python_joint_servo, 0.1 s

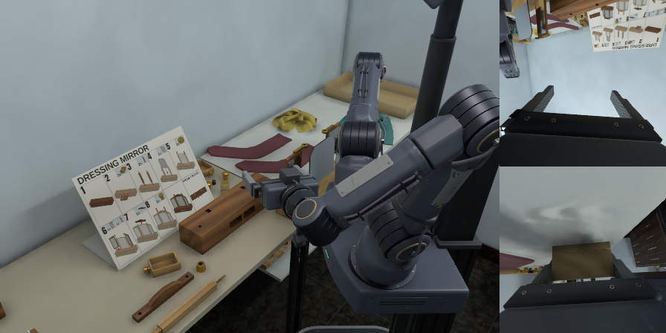R joints 108 51 4 84 22 78 8, 49 -498 25, 52 62 -59, -77 64 0, 90. L joints 16 -7 -6 128 64 77 51, 340 132 428, 31 -94 -16, 95 30 7, 110. Torso joints 577. Base. Camera 398 975 983, -1 -84 -54, -100 1 0
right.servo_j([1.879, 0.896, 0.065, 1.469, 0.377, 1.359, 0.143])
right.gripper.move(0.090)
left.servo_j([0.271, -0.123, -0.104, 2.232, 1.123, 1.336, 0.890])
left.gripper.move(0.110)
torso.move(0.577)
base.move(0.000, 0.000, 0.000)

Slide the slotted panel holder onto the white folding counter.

right.servo_j([1.885, 0.930, 0.061, 1.398, 0.371, 1.416, 0.151])
right.gripper.move(0.080)
left.servo_j([0.271, -0.124, -0.103, 2.234, 1.124, 1.334, 0.890])
